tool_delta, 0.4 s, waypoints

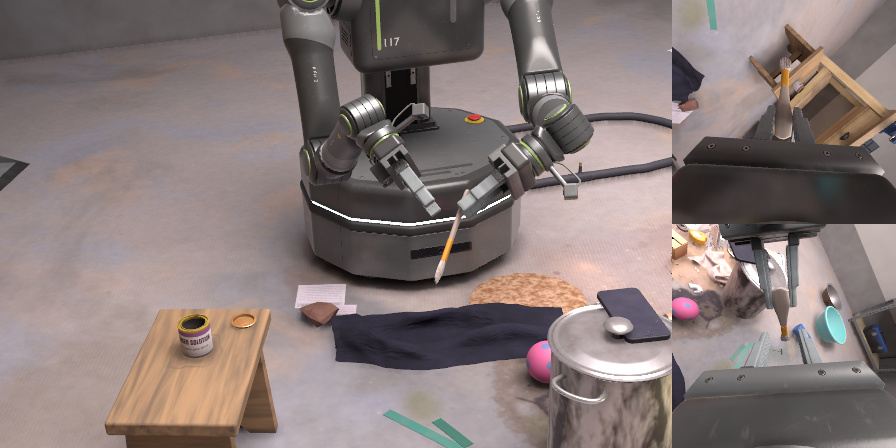R 111 707 1457, 50 51 -70, -24 -69 -68, 40. L 173 707 1435, -82 52 -24, -24 -70 -67, 25. Camera 1121, -3 45 89, 100 7 0

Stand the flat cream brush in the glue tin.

R499500537501499501497 L500500500500500500475
